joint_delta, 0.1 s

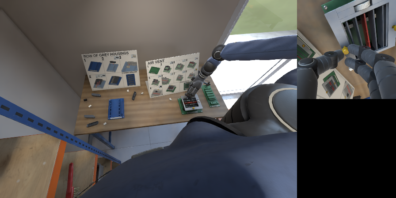R joints 83 89 -117 112 -51 5 -26, 455 -570 927, 2 31 -95, -71 68 21, 3, tips 0 -16 177, 15 12 179, -15 7 177. Torso joints 917. Camera 115 -43 1718, 47 -24 -85, -47 -88 0

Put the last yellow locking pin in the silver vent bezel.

R498499499499503499499497t500504499i500493497m500500501
